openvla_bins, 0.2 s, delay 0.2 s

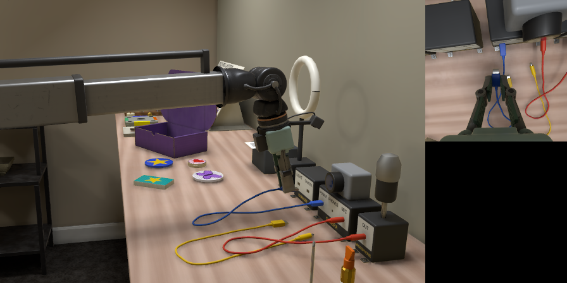R 163 93 991, 24 94 26, 14 23 -96, 16. Base. Camera 408, 1 -97 -24

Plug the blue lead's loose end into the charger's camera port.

135 135 136 128 128 128 0 128 128 128
